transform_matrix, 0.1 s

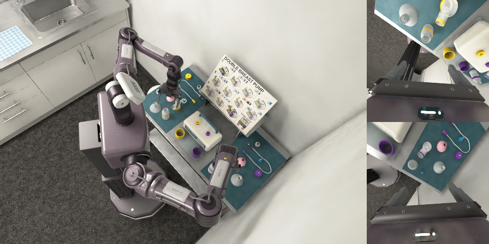R 520 -195 273, 20 0 -98, 91 -36 19, 110. L 294 286 226, -21 -32 -92, 89 -46 -5, 110. Base. Camera 130 -477 1553, 15 42 -90, 98 -21 7
right matrix: 0.352 0.914 0.203 0.520 0.933 -0.359 -0.002 -0.195 0.071 0.190 -0.979 0.273; gripper: 0.110
left matrix: 0.405 0.889 -0.213 0.294 0.831 -0.455 -0.320 0.286 -0.381 -0.047 -0.923 0.226; gripper: 0.110
base: 0.000 0.000 0.000

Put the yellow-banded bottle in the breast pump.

right matrix: 0.352 0.914 0.203 0.519 0.933 -0.359 -0.001 -0.195 0.072 0.190 -0.979 0.274
left matrix: 0.588 0.770 -0.249 0.292 0.718 -0.638 -0.277 0.288 -0.372 -0.016 -0.928 0.219
